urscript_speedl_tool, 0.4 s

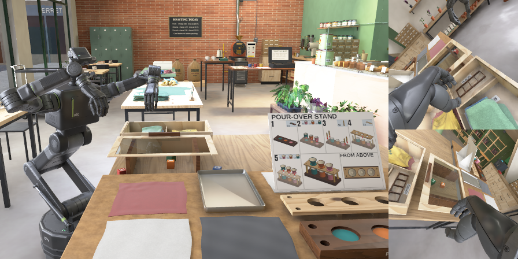R -449 339 1561, 0 100 1, 92 0 -38, 36, tips 15 21 124, 21 72 125, 4 72 125, -13 73 122, -28 75 109. L -249 369 1825, 0 100 -3, 7 3 100, 34, tips 15 -22 125, 21 -71 125, 4 -71 125, -12 -71 121, -28 -74 109. Base. Camera 1391, 0 26 97, 100 0 0

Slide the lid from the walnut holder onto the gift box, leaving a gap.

speedl(in_tool([-0.002, -0.001, 0.000, 0.00, 0.00, 0.00]), a=5) # right
rq_move(158) # right
set_thumb([0.000, 0.000, 0.000]) # right
set_index([0.000, 0.000, 0.000]) # right
set_middle([0.000, 0.000, 0.000]) # right
set_ring([0.000, 0.000, 0.000]) # right
set_little([0.000, 0.000, 0.000]) # right
speedl(in_tool([0.001, -0.001, -0.001, 0.00, 0.00, 0.00]), a=5) # left
rq_move(164) # left
set_thumb([0.000, 0.000, 0.000]) # left
set_index([0.000, 0.000, 0.000]) # left
set_middle([0.000, 0.000, 0.000]) # left
set_ring([0.000, 0.000, 0.000]) # left
set_little([0.000, 0.000, 0.000]) # left
set_base([0.190, -0.234, 0.548])
